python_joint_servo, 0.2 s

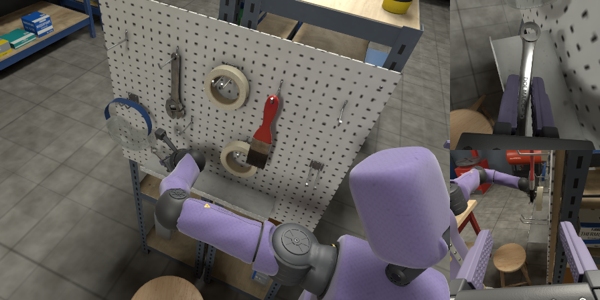R joints 75 38 -21 85 -44 86 -39, 348 -92 381, -16 98 -7, 99 16 4, 68. L joints 93 98 -109 89 -143 52 89, 293 584 69, 32 68 -65, 93 -36 8, 12. Torso joints 397. Camera -303 217 824, 68 21 -70, 39 -91 11
right.servo_j([1.301, 0.667, -0.360, 1.492, -0.769, 1.492, -0.689])
right.gripper.move(0.068)
left.servo_j([1.630, 1.702, -1.906, 1.550, -2.488, 0.901, 1.561])
left.gripper.move(0.012)
torso.move(0.397)

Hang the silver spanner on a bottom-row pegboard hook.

right.servo_j([1.302, 0.667, -0.361, 1.491, -0.770, 1.492, -0.688])
left.servo_j([1.713, 1.851, -1.938, 1.671, -2.590, 0.777, 1.488])
left.gripper.move(0.000)
